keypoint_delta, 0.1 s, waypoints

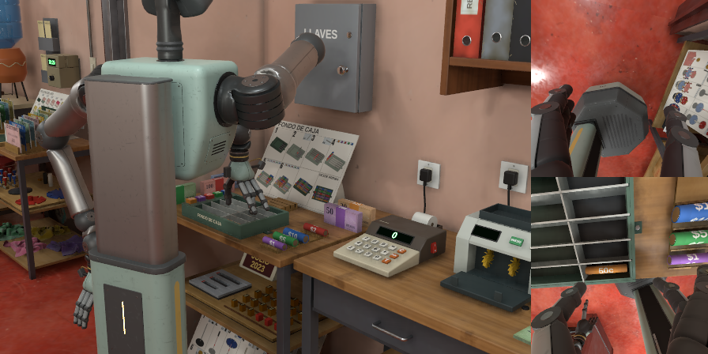R -82 616 1920, 0 100 2, 66 1 -75, 97, tips 0 -58 145, 23 102 129, 0 57 146, -23 100 131. L -520 945 1834, 0 100 0, 68 0 74, 126, tips 0 76 145, 23 -74 147, 0 -74 147, -23 -74 147. Base. Camera 1518, 0 26 96, 100 0 0

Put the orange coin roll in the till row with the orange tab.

R516514478503499496497500503t500500500i500500500m500500500r500503497 L500500500501500500500500501 B500500500
